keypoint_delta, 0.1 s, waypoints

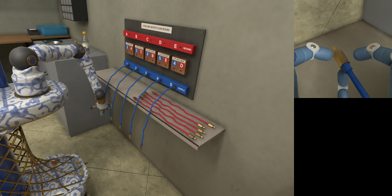R -329 781 1255, -6 85 52, 4 -52 85, 36, tips 0 -26 132, 22 13 133, -23 13 132. Base. Camera 1314, 2 46 89, 100 -4 0

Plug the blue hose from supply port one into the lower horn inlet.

R499500499501495508500505493t500507500i496497500m504498500 B500499500
